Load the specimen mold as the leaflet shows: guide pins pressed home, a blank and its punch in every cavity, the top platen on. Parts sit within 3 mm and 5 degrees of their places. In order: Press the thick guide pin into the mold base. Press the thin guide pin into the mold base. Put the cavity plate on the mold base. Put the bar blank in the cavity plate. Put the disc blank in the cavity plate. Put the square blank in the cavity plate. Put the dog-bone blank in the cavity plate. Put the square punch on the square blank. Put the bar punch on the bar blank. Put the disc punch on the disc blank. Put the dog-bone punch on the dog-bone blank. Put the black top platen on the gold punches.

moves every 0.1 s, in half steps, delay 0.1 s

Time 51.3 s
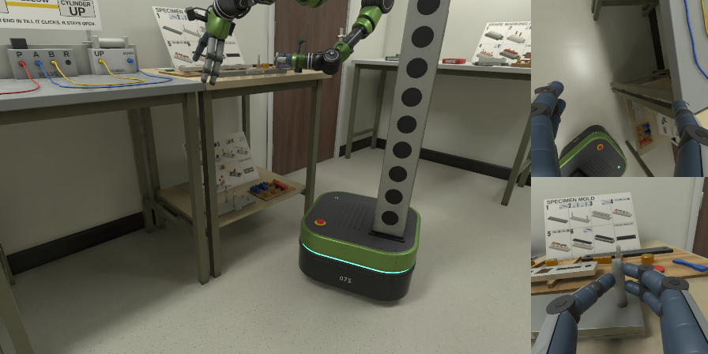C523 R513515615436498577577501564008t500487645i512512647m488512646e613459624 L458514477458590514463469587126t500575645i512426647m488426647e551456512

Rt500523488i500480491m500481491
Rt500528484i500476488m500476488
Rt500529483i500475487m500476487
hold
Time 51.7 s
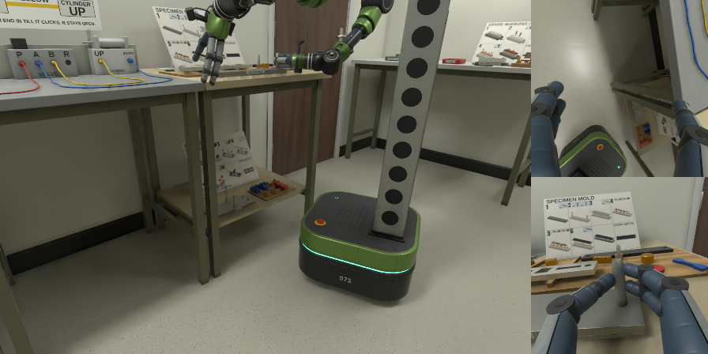C523 R513515615436499577577501564007t500487645i512512647m488512646e613459624 L458514477458590514463469587126t500575645i512426647m488426647e551456512

Rm500475487
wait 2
R502506500
R502512500
R502516500500498502500
R502520502
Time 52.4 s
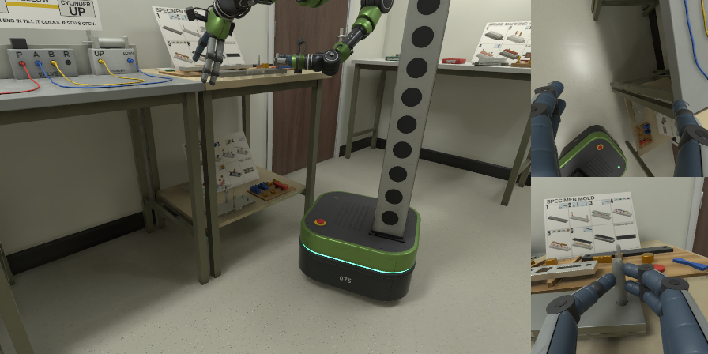C523 R513515614436498577577501564007t500488644i512512647m488512646e612459624 L458514477458590514463469587126t500575645i512426647m488426647e551456512

R503520504
R502514502
hold
Rt500528483i500474487m500476489
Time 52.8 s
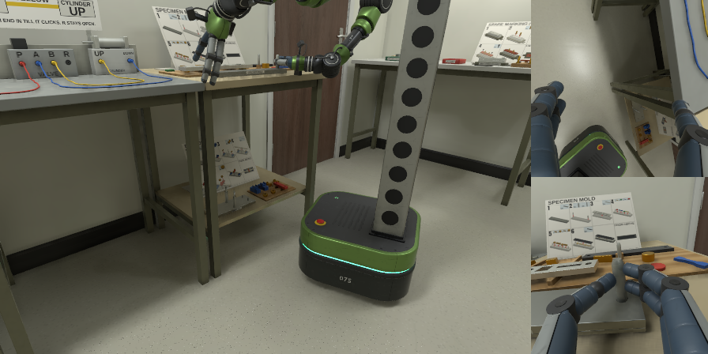C523 R513517614435497576576502565007t500488644i512512647m488512646e610458622 L458514477458590514463469587126t500575645i512426647m488426647e551456512

R502508502
R502506502
hold
hold
R503506504
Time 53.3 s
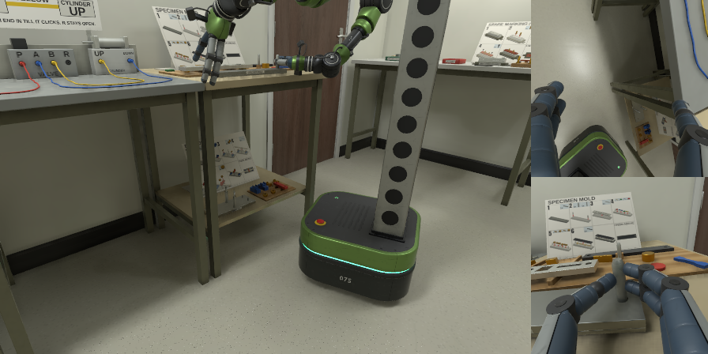C523 R513517614435497576576502565007t500488644i512512647m488513646e611459623 L458514477458590514463469587126t500575645i512426647m488426647e551456512

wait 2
R502506502
R502504502
R502500502
R502498502500500498500
hold
